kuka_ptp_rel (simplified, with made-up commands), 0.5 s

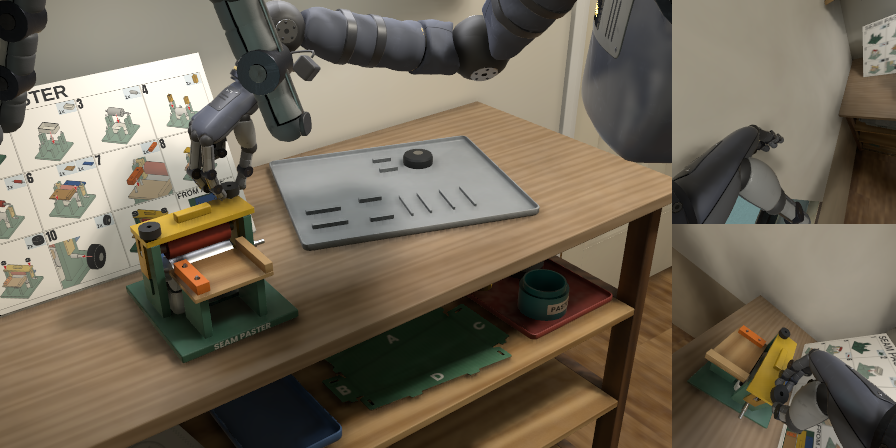R joints 29 36 -29 97 53 -69 -12, 561 -201 153, 0 0 -100, 76 65 0, 19, tips 13 29 124, 24 63 126, 6 63 125, -10 40 62, -21 40 56. L joints 10 83 36 112 87 -101 18, 397 464 515, 0 0 -100, -100 0 0, 96, tips 15 12 123, 21 -106 124, 4 -106 125, -13 -107 122, -28 -104 102. Torso joints 811. Base. Camera 282 738 619, 12 -87 -48, -99 -12 -4

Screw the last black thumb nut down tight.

R: PTP_REL {A1 -4.01, A2 -14.59, A3 0.95, A4 6.38, A5 -46.03, A6 -21.47, A7 54.38}
R: GRIP(3.8)
R: SET_middle({middle_x 0.2, middle_y -0.4, middle_z 1.0})
R: SET_ring({ring_x 0.1, ring_y 0.9, ring_z -2.9})
R: SET_little({little_x -0.6, little_y -0.4, little_z -1.9})
L: PTP_REL {A1 -0.01, A2 0.28, A3 -0.17, A4 -0.14, A5 0.15, A6 0.23, A7 0.03}
